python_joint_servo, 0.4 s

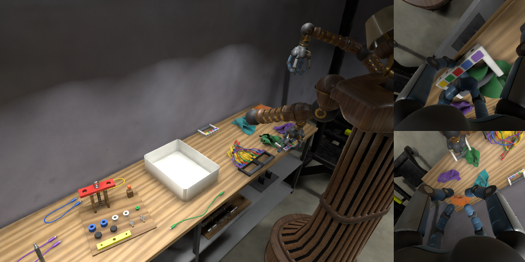R joints 21 107 -76 88 107 -104 35, 665 9 547, 0 0 -100, 81 58 0, 44, tips 0 -32 178, 31 0 179, 0 31 178, -32 0 179. L joints 33 62 -111 117 49 -90 25, 498 28 20, 12 6 -99, -42 91 1, 105, tips 0 150 153, 24 0 178, 0 26 114, -14 0 173. Torso joints 398. Base. Camera -854 1214 1170, 80 -26 -54, -28 -96 5
right.servo_j([0.365, 1.870, -1.319, 1.529, 1.864, -1.819, 0.619])
right.gripper.move(0.044)
right.move_thumb(0.000, -0.032, 0.178)
right.move_index(0.031, 0.000, 0.179)
right.move_middle(0.000, 0.031, 0.178)
right.move_ring(-0.032, 0.000, 0.179)
left.servo_j([0.575, 1.088, -1.937, 2.042, 0.852, -1.563, 0.445])
left.gripper.move(0.105)
left.move_thumb(0.000, 0.150, 0.153)
left.move_index(0.024, 0.000, 0.178)
left.move_middle(0.000, 0.026, 0.114)
left.move_ring(-0.014, 0.000, 0.173)
torso.move(0.398)
base.move(0.000, 0.000, 0.000)

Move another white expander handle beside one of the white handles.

left.servo_j([0.591, 1.092, -1.946, 2.067, 0.846, -1.572, 0.454])
left.move_index(0.007, 0.000, 0.170)
left.move_middle(0.000, 0.025, 0.113)
left.move_ring(-0.002, 0.000, 0.165)
